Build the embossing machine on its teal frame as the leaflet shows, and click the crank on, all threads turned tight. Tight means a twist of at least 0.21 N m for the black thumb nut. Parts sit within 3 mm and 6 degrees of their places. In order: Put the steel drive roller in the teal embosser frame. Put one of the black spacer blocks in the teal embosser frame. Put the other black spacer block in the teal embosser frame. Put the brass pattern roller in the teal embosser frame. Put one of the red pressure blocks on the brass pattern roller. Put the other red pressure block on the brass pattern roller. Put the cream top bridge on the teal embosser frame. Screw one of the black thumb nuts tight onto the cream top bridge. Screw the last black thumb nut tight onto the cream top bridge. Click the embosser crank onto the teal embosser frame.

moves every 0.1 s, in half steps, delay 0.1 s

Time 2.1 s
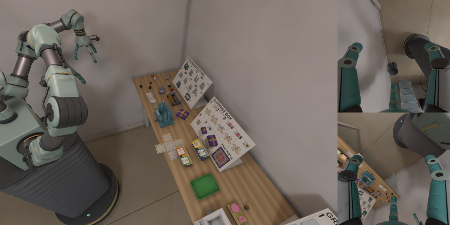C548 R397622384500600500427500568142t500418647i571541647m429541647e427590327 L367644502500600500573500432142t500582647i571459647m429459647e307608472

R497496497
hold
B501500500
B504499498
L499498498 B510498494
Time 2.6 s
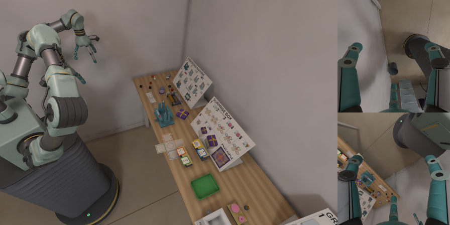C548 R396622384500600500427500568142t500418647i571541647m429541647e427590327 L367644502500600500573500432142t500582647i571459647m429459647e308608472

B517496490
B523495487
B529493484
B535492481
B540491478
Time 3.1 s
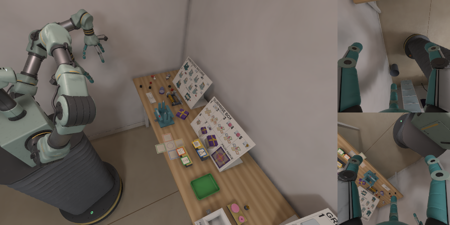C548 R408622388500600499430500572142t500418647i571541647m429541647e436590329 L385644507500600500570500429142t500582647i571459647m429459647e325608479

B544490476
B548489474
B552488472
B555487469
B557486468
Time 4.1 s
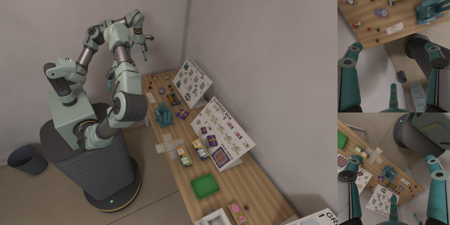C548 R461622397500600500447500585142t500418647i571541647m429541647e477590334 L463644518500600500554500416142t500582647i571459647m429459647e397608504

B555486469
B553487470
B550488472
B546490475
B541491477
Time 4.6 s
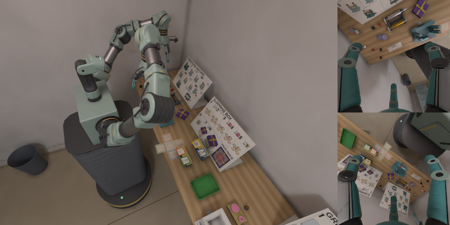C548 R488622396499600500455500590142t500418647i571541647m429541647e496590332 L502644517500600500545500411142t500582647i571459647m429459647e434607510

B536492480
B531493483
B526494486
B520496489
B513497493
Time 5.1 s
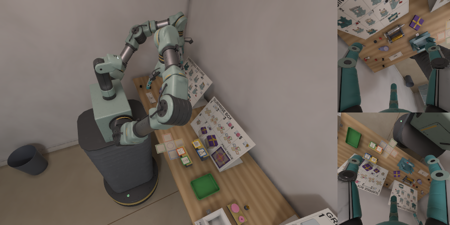C548 R503622395499600500461500592142t500418647i571541647m429541647e507590331 L524644515500600500540500408142t500582647i571459647m429459647e456607512

B506498497
hold
hold
hold
hold
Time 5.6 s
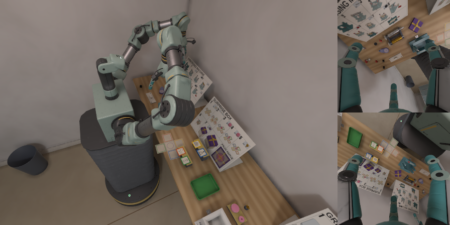C548 R503622395500600500461500592142t500418647i571541647m429541647e508590331 L525644515500600500539500408142t500582647i571459647m429459647e458607512

hold
hold
hold
hold
hold
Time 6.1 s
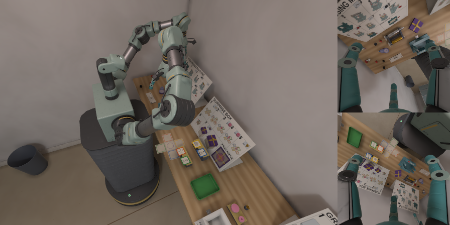C548 R504622395499600500461500592142t500418647i571541647m429541647e509590331 L526644515500600500539500408142t500582647i571459647m429459647e459608512

hold
hold
R520524490t500502500i499499500m501499500 L501532498500480500500t500498500i498501500m502501500
R542550479t500510500i492495500m508495500 L503570497500460500500t500490500i491505500m509505500
R565580466t500512500i490494500m510494500 L504610499500438500500t500488500i490506500m510506500
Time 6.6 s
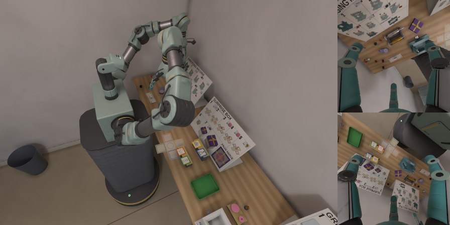C548 R505624395500600500461500592142t500420647i570540647m430540647e509590331 L526646515500600500544500410142t500580647i569460647m431460647e458608512

R577594463t500510500i491495500m509495500 L508628498500428500500t500490500i490506500m510506500
R582602459t500507499i491495499m509495499 L508636498500420500500t500493500i491505500m509505500
R581602457t500506500i491495500m509495500 L505638496500418500500t500494500i490506500m510506500
R581602457t500505500i490495500m509495500 L503638497500418500500t500495500i490506500m510506500
R581602457t500506500i490494500m510494500 L503638497500418500500t500494500i490505500m510505500
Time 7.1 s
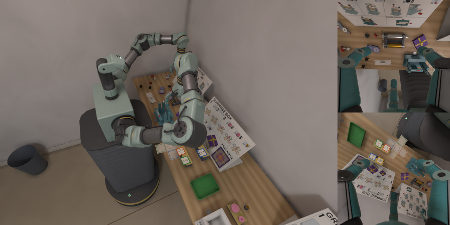C548 R524647386499600500461500592108t500436647i553530647m447530647e521607318 L528678515500600500587500451106t500564647i551470647m449470647e458628525

R582602459t500507500i490494500m510494500 L506638498499418498500t500493500i490506500m510506500
R582602459t500508500i490494500m510494500 L508638498501418498500t500492500i490506500m510506500
R582602459t500508500i490494500m510494500 L506640500502420499500t500492500i490506500m510506500
R582602459t500508500i490494500m510494500 L506638498500422500500t500491500i490506500m510506500
R584602459t500508500i490494500m511494500 L504634499500432500500t500491500i491505500m509505500
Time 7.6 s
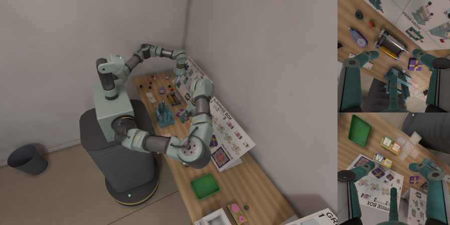C548 R540667378499600500461500592080t500446647i539522647m461522647e526620311 L529705515500600500600500503079t500554647i538478647m462478647e460644530

R584600459t500509500i489494500m511494500 L501624498499444498500t500491500i495503500m505503500
R582600459t500512500i495497500m505497500 L499610498499460498500t500488500i497502500m503502500
R580598460t500512500i495497500m505497500e513550488 L498590499499474498500t500499499i498501499m502501499
R571590465t500512500i497498500 L498558501500486500500t500492498i487507496m513507496
R560574470t500503499i494497498m506497498 Lt500496500i499500500m501500500
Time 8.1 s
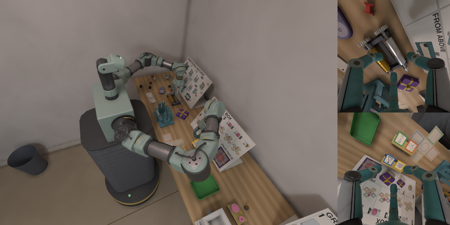C548 R560691369499600500461500592050t500464647i527516647m473516647e529635305 L530731514500600500593500538055t500541646i529483646m471484646e462663531

R536546481t500513496i481489492m519489492
Rt500504499i496498499m504498499 L496498499t500498501
R501502498t500513497i487493495m513493495
Rt500498502i510506504m490506504
R496496501499500498500 Li501500500
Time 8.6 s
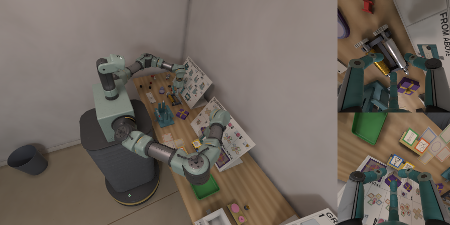C548 R565697366499600500461500592023t500476644i515509643m485509643e530638305 L530732514500600500592500538054t500536647i530482647m470482647e462664531

hold
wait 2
Rt500499500
R496496501 L498496499
R494494502 L496494499
hold
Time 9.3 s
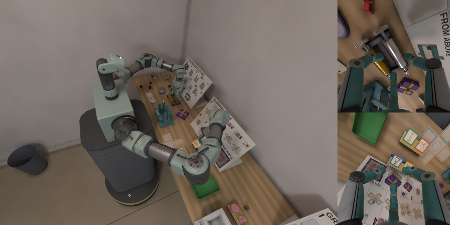C548 R565697366500600500461500592044t500470646i526515647m474515647e530638305 L530732514500600500592500538055t500536647i531482647m470482647e462664531

hold
hold
L498516501
L499534502
L499548502501498498500
L498550501
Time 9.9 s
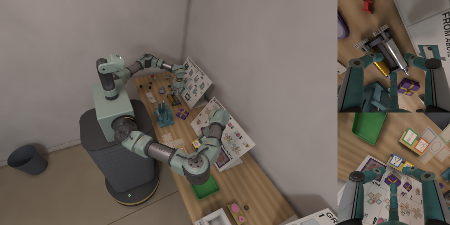C548 R565697366500600500461500592044t500470646i526515647m474515647e530638305 L530734515500600500592500538055t500536647i531482647m470482647e462665531

L498542501
L498536499500500500500
L498520501
hold
hold
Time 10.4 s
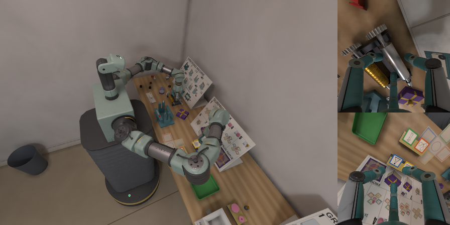C548 R565697366500600500461500592044t500470646i526515647m474515647e530638305 L530744515500600500592500539055t500536647i531482647m470482647e462670530

hold
Lt500490500i491505500m509505500
Lt500484501
L498498499t500483500
Lt500487499i495503499m505504499
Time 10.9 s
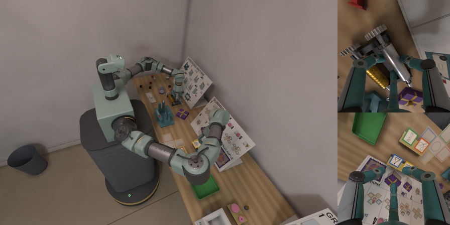C548 R565697366500600500461500592044t500470646i526515647m474515647e530638305 L530744515500600500592499539038t500525649i524485647m477485647e462671530

Lt500480496i494505499m506506499
Lt500477493i492508498m507509498
Lt500474490i491511497m508512497
Lt500470484i490515495m509516494
Lt500469483i489519493m509520493
Lt500469482i490522492m508522492
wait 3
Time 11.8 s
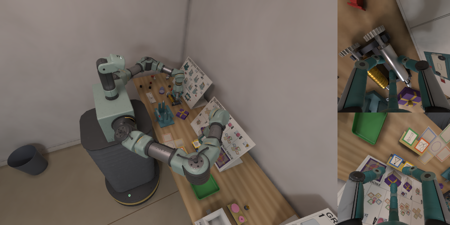C548 R565697366500600500461500592044t500470646i526515647m474515647e530638305 L530744515501600500592499539034t500521649i522485648m478484648e462670530

L496476499
L496448499
L496410499
L496384499
R495496497 L498374499t500489494i499505498m502505498
L498384499t500483491i499507497m503508497
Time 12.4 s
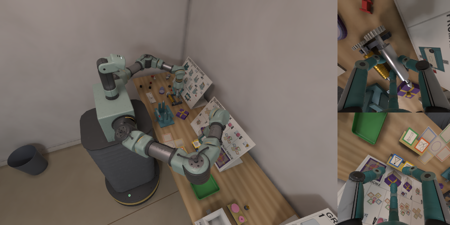C548 R565697367500600500461500592044t500470646i526515647m474515647e530638305 L530733515500600500592500539034t500522650i522485648m478485647e461664531

L498420499t500478487i498510495m504511496
L498458499t500473485i497514495m505514496
Lt500470482i495518494m505518494
Lt500471483i494521495m507521494
hold
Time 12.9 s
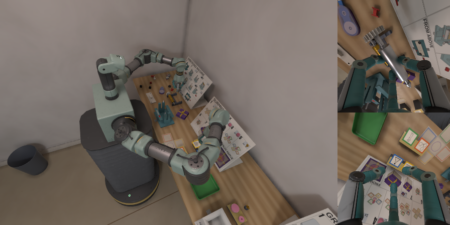C548 R565697366500600500461500592044t500470646i526515647m474515647e530638305 L530718515500600500592500539035t500521647i523484646m478483647e461655531

L495490497
L493466490
L485440477
L469434444e498474499
L451446410
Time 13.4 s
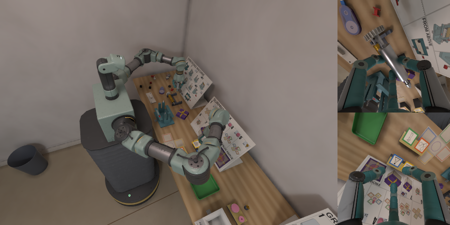C548 R565697367500600500461500592044t500470646i526515647m474515647e530638305 L529713513500600500592500539035t500521647i523484647m478483647e460652531

L439466384
L435476377
L434482375500502500500
L434486375
L435486377
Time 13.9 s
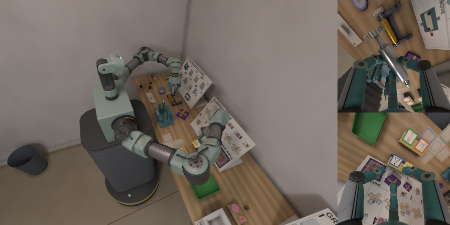C548 R565697366500600500461500592044t500470646i526515647m474515647e530638305 L516707489501600501592499539035t500521647i523484647m478483647e461651531

L435484377
L433488378
L437494383
L447514405
L463532432
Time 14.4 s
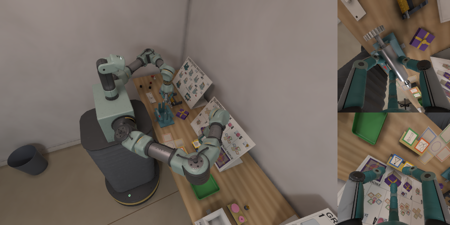C548 R565697366500600500461500592044t500470646i526515647m474515647e530638305 L504705465501600501592499538035t500521647i523484647m478483647e469652525

L479544464
L490546486
L496534499
L496522501
L496508501
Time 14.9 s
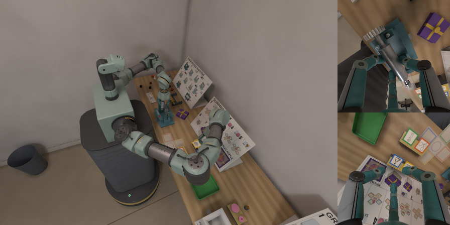C548 R565697366500600500461500592044t500470646i526515647m474515647e530638305 L500714456500600500592500538035t500521647i523484647m478483647e475659521

L496502501
hold
hold
hold
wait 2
L499498502
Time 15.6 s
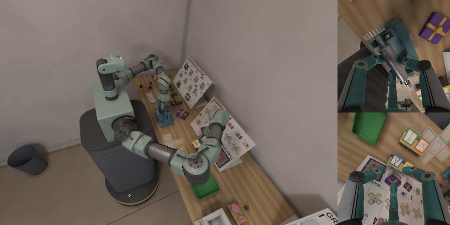C548 R565697366500600500461500592044t500470646i526515647m474515647e530638305 L500716456500600500592500538035t500521647i523484647m478483647e475660521

L501504504500498500500
L501510504500496500500
L501512502
hold
hold
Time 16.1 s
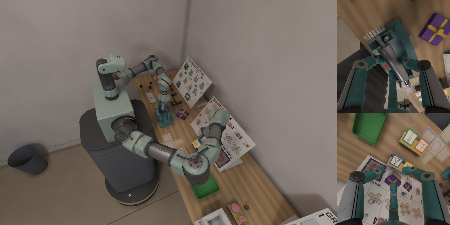C548 R565697366500600500461500592044t500470646i526515647m474515647e530638305 L500719457500600500592500540035t500521647i523484647m478483647e474661521

hold
hold
L496518499
L496542499
L496562501
L498564501
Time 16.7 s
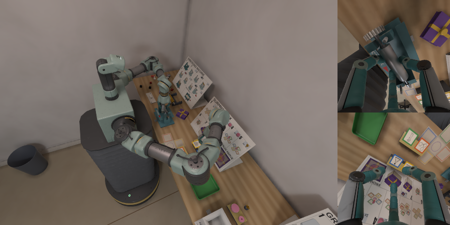C548 R565697366500600500461500592044t500470646i526515647m474515647e530638305 L500725456500600500592500540035t500521647i523484647m478483647e474666521

L498558501
L496546501
L498528501t500490498i497507499m501508499
Lt500485497i496510498m501512498
Lt500480495i495513497m502516497
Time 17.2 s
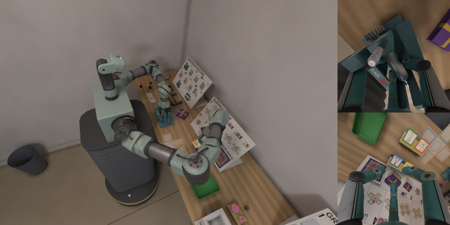C548 R565697366500600500461500592044t500470646i526515647m474515647e530638305 L500735456500600500592500540035t500522649i523484647m478483647e474672521

Lt500476492i494517496m502519496
Lt500471486i493519494m504520494
L498500501t500476489i492513496m507513496
Lt500492497i498505499m502505499
L496500501t500501500i501500500m499500500
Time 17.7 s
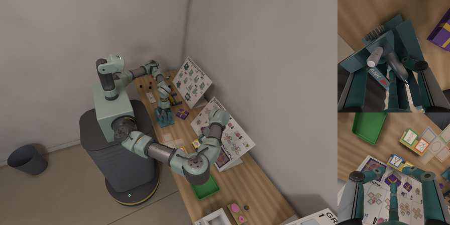C548 R565697366500600500461500592044t500470646i526515647m474515647e530638305 L500735456500600500592499540035t500521650i522483648m478483647e474672521

L494500500t500503500i503499500m498499500
L492498500t500504500i504499500m496499500
Lt500504499i505498500m495498500
L494490500t500510497i508497499m492498499
L494464500t500508496i509497499m491498499
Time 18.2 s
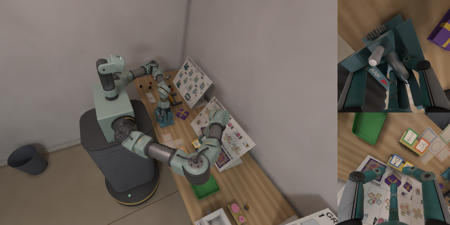C548 R565697366500600500461500592044t500470646i526515647m474515647e530638305 L500735456500600500592500540038t500525650i523485647m476484647e474672521

L494432500t500507497i509496500m492498500
L496398499t500500498i499502500m501502500
L497380503t500496500i497502500m503502500
L489372514500496500500t500497501i496502500m504502500
L478380531500492500500t500497501i496502500m504502500
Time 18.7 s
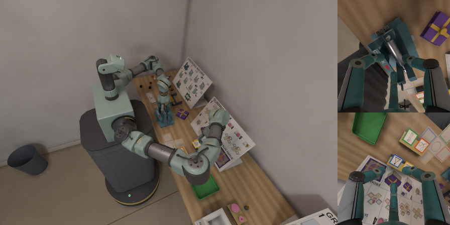C548 R565697366500600500461500592044t500470646i526515647m474515647e530638305 L499718456500600500592499540046t500529646i528484646m471484646e474663521

L460416562500482500500i496502500m504502500
L443456590500474500500i499501500m501501500
L434492609500466500500t500491497i489506496m511506496
L429510614500464500500t500500499i499501500m502501500
L429516614500464500500t500502501
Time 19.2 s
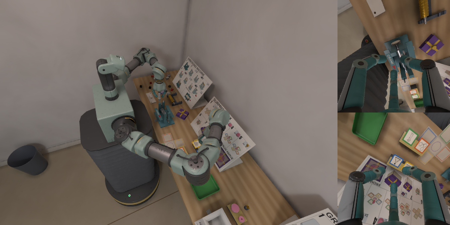C548 R565697366500600500461500592044t500470646i526515647m474515647e530638305 L488705474501600500582499557029t500522645i520488645m480488645e453654535

L429520613501464502500
L428518611501466502500t500502501
L430520610501466502500
L431518612500466500500
L431518612500464500500
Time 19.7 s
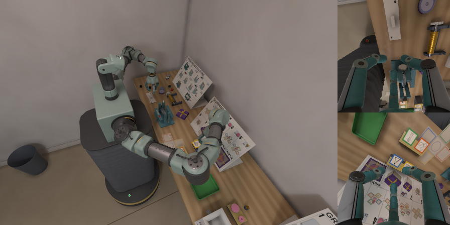C548 R565697366500600500461500592044t500470646i526515647m474515647e530638305 L475709496500600500567500574037t500527647i523487646m477487646e427657543

L431518612502464499500
L431518612502464499500
L431518612502466499500
L431518612500466500500
L431518612500466500500
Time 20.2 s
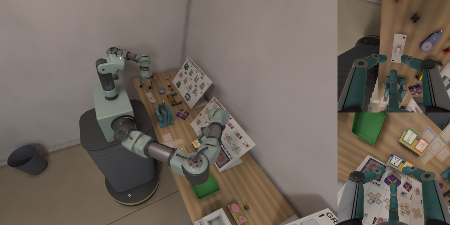C548 R565697367500600500461500592044t500470646i526515647m474515647e530638305 L459714523501600500543500590037t500527647i523487646m477487646e391661542

L433518611500464500500
L433520611502464501500
L433528607502464501500
L442544592502468501500
L453560574502472499500
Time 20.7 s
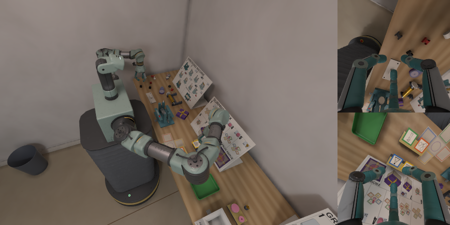C548 R565697367500600500461500592044t500470646i526515647m474515647e530638305 L446719545500600500520500598037t500527647i523487646m477487646e377662537

L471572544502480499500
L487572520
L497550503500494500500
L499524498
hold
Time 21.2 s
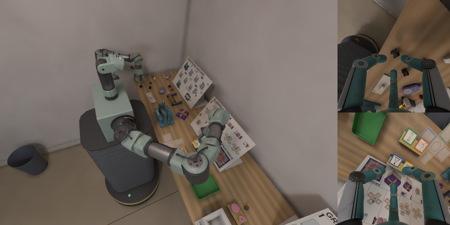C548 R565697367500600500461500592044t500470646i526515647m474515647e530638305 L442733553500600500508500600037t500527647i523487646m477487646e374662535

hold
hold
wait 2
L501496498
hold
L501496496
